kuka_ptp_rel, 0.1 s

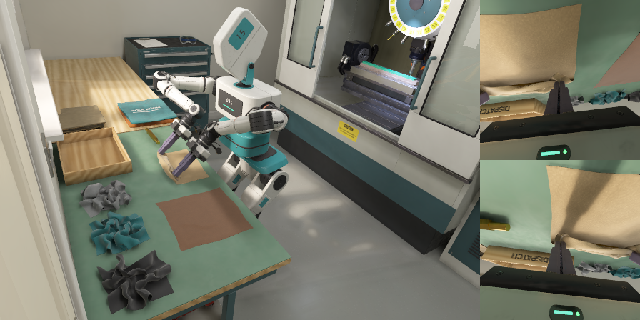R joints 97 25 -104 129 -134 94 -68, 471 -84 33, 70 -7 -71, 10 100 0, 2. L joints 116 35 -126 132 43 -66 108, 494 121 33, 70 -8 -71, 11 99 0, 2. Torso joints 229. Base. Camera 1026 1214 837, -54 -67 -51, -81 59 8

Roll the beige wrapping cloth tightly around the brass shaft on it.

R: GRIP(0.0)
L: GRIP(0.5)
